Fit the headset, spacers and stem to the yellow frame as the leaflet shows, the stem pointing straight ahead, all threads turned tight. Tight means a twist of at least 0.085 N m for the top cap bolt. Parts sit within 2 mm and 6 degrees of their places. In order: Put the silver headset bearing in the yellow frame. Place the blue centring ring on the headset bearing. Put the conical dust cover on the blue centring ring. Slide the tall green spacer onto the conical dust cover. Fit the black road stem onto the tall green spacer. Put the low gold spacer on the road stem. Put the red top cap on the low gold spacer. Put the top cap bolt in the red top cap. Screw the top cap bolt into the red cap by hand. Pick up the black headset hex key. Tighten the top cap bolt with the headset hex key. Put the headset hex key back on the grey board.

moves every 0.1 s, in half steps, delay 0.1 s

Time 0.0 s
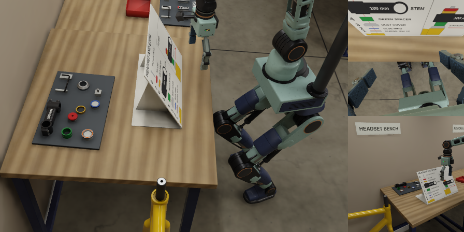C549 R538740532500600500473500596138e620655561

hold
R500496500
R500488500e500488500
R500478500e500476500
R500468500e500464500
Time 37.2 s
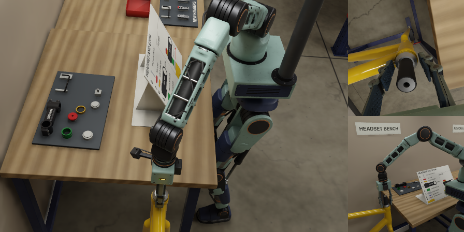C549 R510769404500600500503500600060e544649468

hold
hold
R500478500
R500452500
R500428500
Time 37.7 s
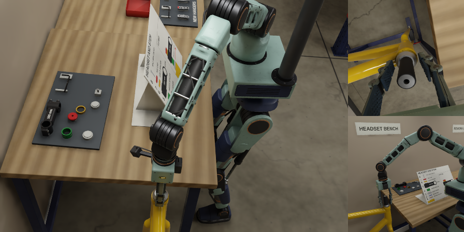C549 R510765404500600500503500600060e545648469

R499418502
R497410503
R489414509500500500492
R465438528
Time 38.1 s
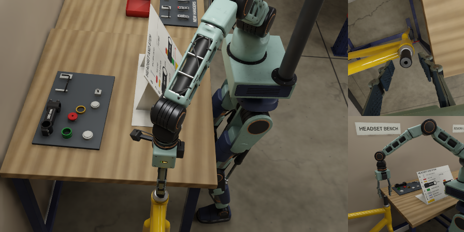C549 R509747404500600500503500600060e547640474

R439468547
R425492560
R422504563
R420512563
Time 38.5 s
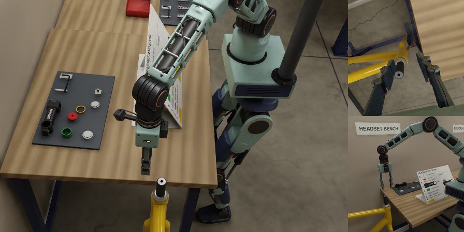C549 R496741415500600500503500600052e544636480

R420520563
R423526561
R424528562
R425532560
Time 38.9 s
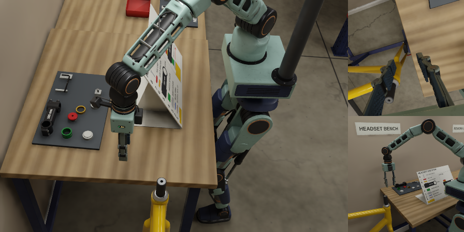C549 R481745427500600500503500600052e535637486

R426534558
R426536558
R428538557
R428540557
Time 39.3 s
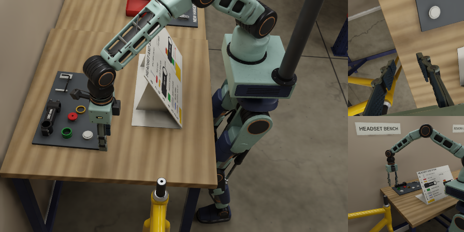C549 R462753442500600500503500600052e525643490

R428540557
R427540559
R426540558
R428540557
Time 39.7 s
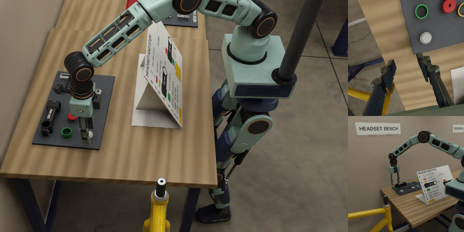C549 R446762454500600500503500600052e515652495

R427540559
R430538555
R437534549
R452528538
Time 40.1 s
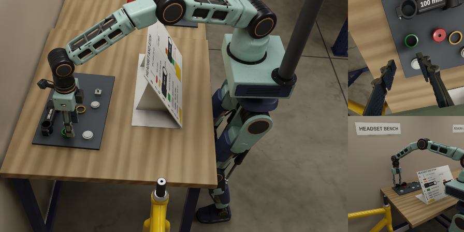C549 R431770466500600500503500600052e506666500

R467520528
R484508512
hold
hold
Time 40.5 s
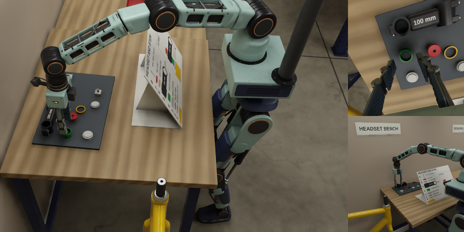C549 R424774471500600500503500600052e501675503

hold
hold
R500516500500500500495
R498530499
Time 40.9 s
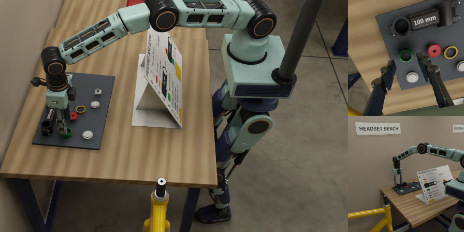C549 R425774471500600500503500600052e501675503

R498536499
R500534500
R502532501
R500526500
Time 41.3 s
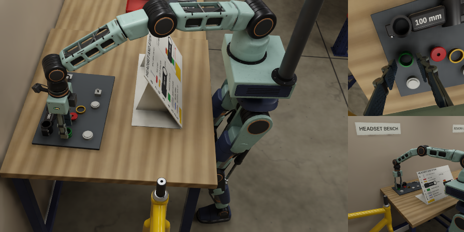C549 R424782471500600500503500600047e501680503

R498516499
hold
hold
hold
R500500500500500500460
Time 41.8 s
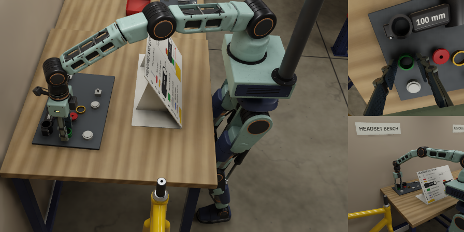C549 R424785471500600500503500600047e500682503

R500500500500500500460
R500500500500500500460
R500500500500500500462
hold
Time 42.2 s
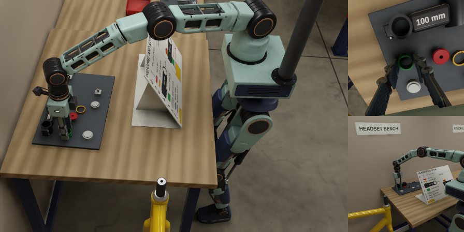C549 R424785471500600500503500600035e500682503

hold
R502488501
R502464501
R508438492
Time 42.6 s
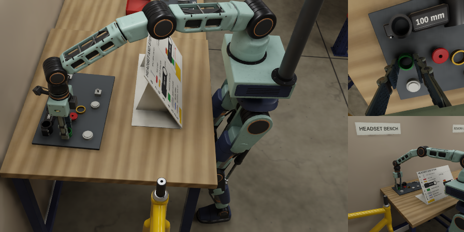C549 R424784471500600500503500600035e500681503

R524426482
R543426466
R561438453
R573452441
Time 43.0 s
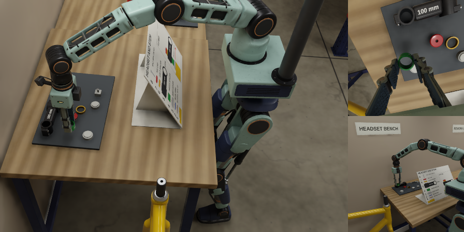C549 R431767466499600500503500600035e505667501

R576458438
R577460439
R577460439
R575460440
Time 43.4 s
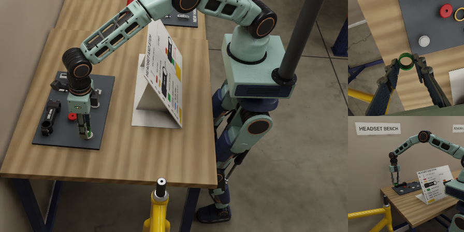C549 R448758453499600500503500600035e515652496

R575460440
R575460440
R577462439
R577468439
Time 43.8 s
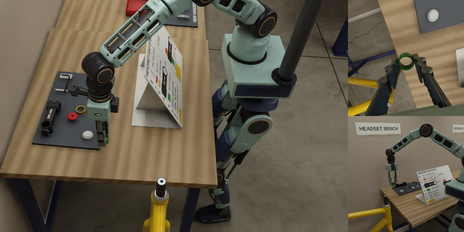C549 R464749439499600500503500600035e525642491

R580474435
R580480435
R583484434
R580490435
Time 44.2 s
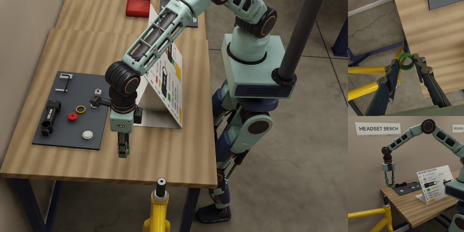C549 R482744426499600500503500600035e535637486

R583498434
R580504435
R580508437
R567510446
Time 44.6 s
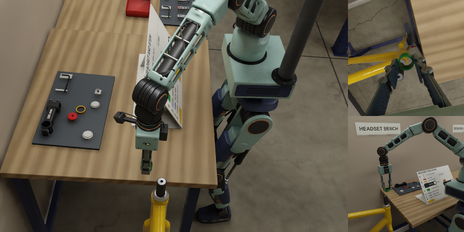C549 R500743411499600500503500600035e543637480

R549508460
R527504477
hold
hold
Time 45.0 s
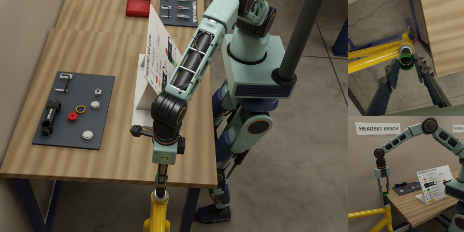C549 R510745404499600500503500600035e548639475

hold
R500500500
R500502500
R500508500
R500516500
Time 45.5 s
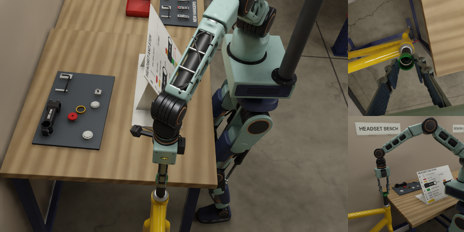C549 R510745404500600500503500600035e548639475

R500522500
R500528500
R500542500
R500552500
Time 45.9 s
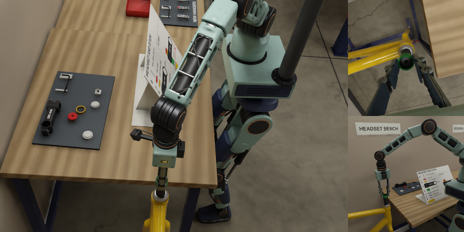C549 R510749404500600500503500600035e547640473

R500554500
R498548499
R500538500
R500522500
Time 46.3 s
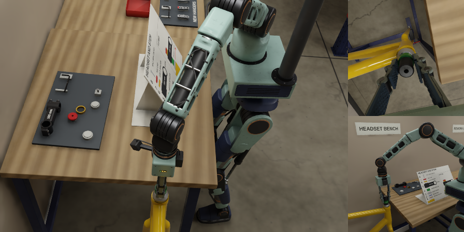C549 R510760404500600500503500600035e546645470

R500512500
hold
hold
R500508500500500500512
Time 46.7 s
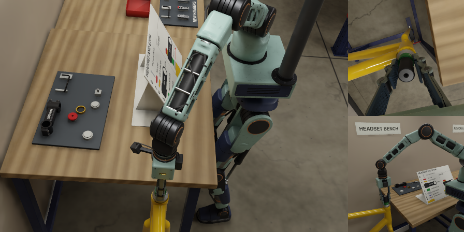C549 R510763404500600500503500600035e545646470

hold
hold
hold
hold
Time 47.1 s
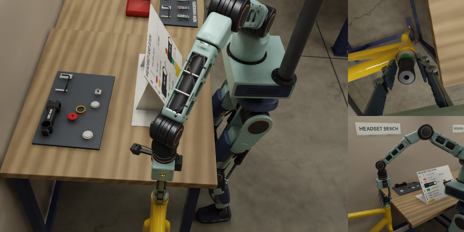C549 R510764404500600500503500600047e545647470

hold
hold
hold
R500476500
R500452500
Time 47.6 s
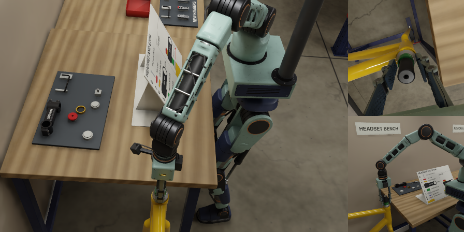C549 R510764404500600500503500600047e545647470

R500428500
R497416503501500498503
R481418515501506498500
R463434529500516500500
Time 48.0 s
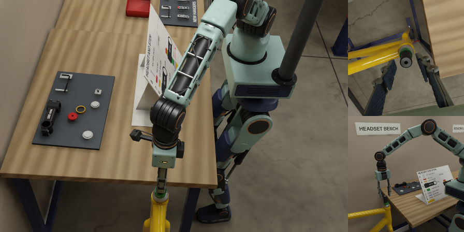C549 R509747404500600500503500600050e547640474

R441462546498526499500
R428492557499532498500
R418508562499534498500
R418514564499534498500
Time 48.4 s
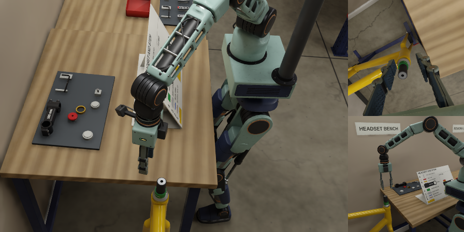C549 R495741415501600498524501597050e544636480

R422516563496532499500
R420518563496532499500
R418522562498534499500
R421524559498538501500
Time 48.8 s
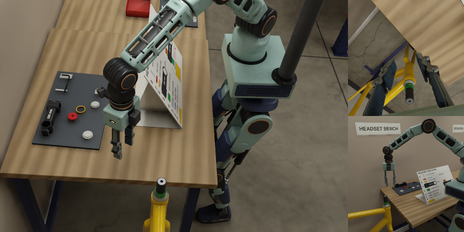C549 R477744429501600496548503588050e536637486

R423526559498540501500
R423528561495538503500
R420530563495536503500
R421530561498536501500
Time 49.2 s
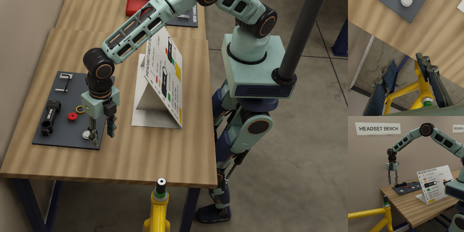C549 R460751442499600493571506570050e528641489

R423530561498536501500
R421532561498536501500
R421530561496536501500
R423530561495536503500
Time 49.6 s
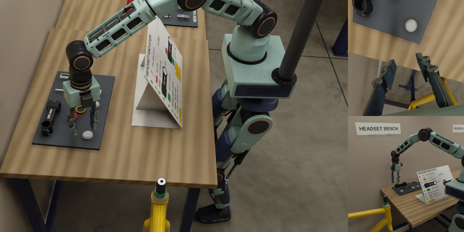C549 R445756454497600492586507551050e519648493

R421530561497536503500
R423530561498534501500
R423530559498534501500
R423530561497536503500
